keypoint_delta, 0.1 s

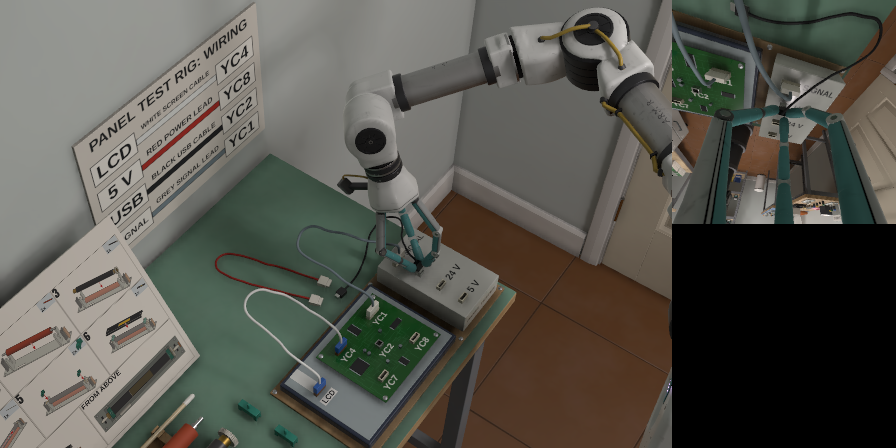R 145 1355 1022, 31 94 -16, 75 -14 65, 10, tips 0 -15 200, 5 6 200, -9 6 200. Base. Camera 1437, 0 78 63, 100 0 0

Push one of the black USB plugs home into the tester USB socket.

R508499495496502513482506501t500502500i503498500m500500500 B500500500
